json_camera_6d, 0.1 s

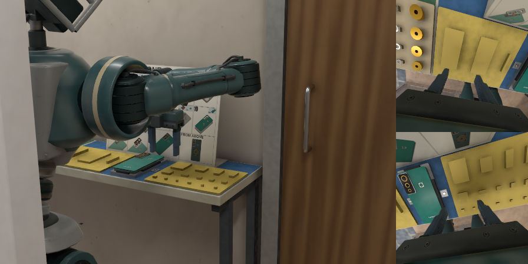R -98 52 1593, 1 97 26, 87 12 -47, 70. L -405 12 1743, 1 97 25, 87 12 -47, 60. Base. Camera 527, -1 -97 -25
{"right": {"position": [-0.098, 0.052, 1.593], "rotation": [0.490, -0.232, 0.841, 0.872, 0.121, -0.475], "gripper": 0.070}, "left": {"position": [-0.405, 0.012, 1.743], "rotation": [0.485, -0.222, 0.846, 0.874, 0.116, -0.471], "gripper": 0.060}, "base": [0.000, 0.000, 0.000]}

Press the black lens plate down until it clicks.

{"right": {"position": [-0.081, 0.050, 1.563], "rotation": [0.489, -0.226, 0.842, 0.872, 0.116, -0.476], "gripper": 0.070}, "left": {"position": [-0.405, 0.012, 1.743], "rotation": [0.487, -0.222, 0.845, 0.874, 0.118, -0.472], "gripper": 0.060}, "base": [0.000, 0.000, 0.000]}
